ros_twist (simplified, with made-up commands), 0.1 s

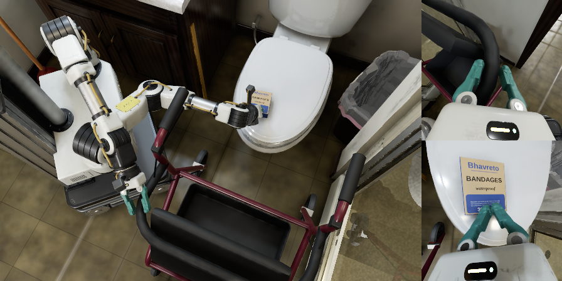R 621 -154 489, 57 33 -75, 81 -36 46, 0. L 143 -426 741, -1 -84 -54, -91 23 -34, 27. Camera 298 -684 1687, 9 37 -93, 94 -33 -4

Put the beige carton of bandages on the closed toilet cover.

right_twist: {linear: {x: -0.050, y: -0.008, z: 0.000}, angular: {x: 0.00, y: 0.00, z: 0.00}}
right_gripper: {position: 0.000}
left_twist: {linear: {x: 0.000, y: 0.000, z: 0.000}, angular: {x: 0.00, y: 0.00, z: 0.00}}
left_gripper: {position: 0.000}
